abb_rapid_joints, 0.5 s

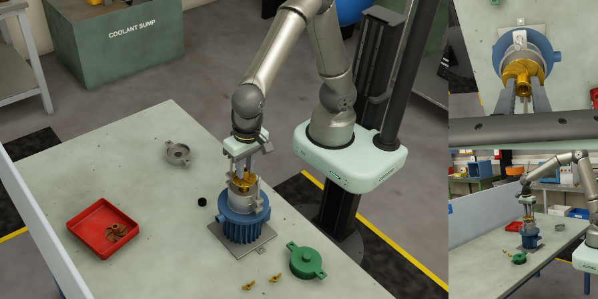R joints 26 17 40 105 -12 62 -67, 496 66 249, 0 0 -100, 100 -6 0, 21. Torso joints 461. Base. Camera 1121 710 1117, -49 -57 -66, -76 65 1
MoveAbsJ [25.6,17.1,40.3,104.9,-12.3,62.4,-67.2], vmax, fine, tool0;
g_MoveTo 20.5;
Set_torso [460.7];
Set_base [0.0,0.0,0.0];

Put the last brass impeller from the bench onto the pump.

MoveAbsJ [24.7,18.7,39.5,107.3,-13.8,58.7,-65.9], vmax, fine, tool0;
g_MoveTo 0.0;
Set_base [0.0,-0.1,0.0];
